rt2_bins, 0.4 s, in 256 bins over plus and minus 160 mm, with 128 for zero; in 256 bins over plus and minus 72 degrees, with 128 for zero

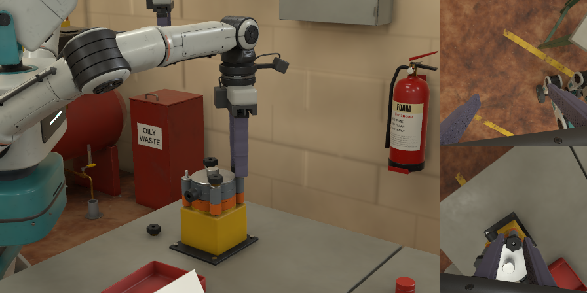R 528 -127 163, 0 0 -100, 13 -99 0, 36. L 351 445 296, 0 0 -100, 0 -100 0, 128. Camera 484 -1299 572, 1 95 -30, 100 -1 -2

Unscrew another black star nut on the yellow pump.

0 128 128 128 128 127 38 184 128 128 128 128 128 128 0
